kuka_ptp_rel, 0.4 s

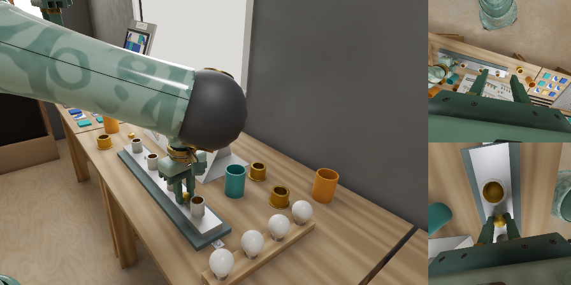R joints 55 68 -83 106 -137 79 136, 375 -369 846, 0 -1 -100, -90 44 -1, 24. L joints 125 3 -98 93 150 -99 90, 369 -56 1194, 0 0 -100, 45 89 0, 48. Torso joints 389. Base. Camera -106 -637 1298, 82 33 -48, 38 -92 2

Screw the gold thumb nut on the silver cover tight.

R: PTP_REL {A1 -4.03, A2 -0.15, A3 5.09, A4 0.00, A5 -1.16, A6 1.63, A7 28.52}
R: GRIP(0.5)
L: PTP_REL {A1 0.05, A2 0.01, A3 0.02, A4 -0.03, A5 0.06, A6 -0.05, A7 -0.01}
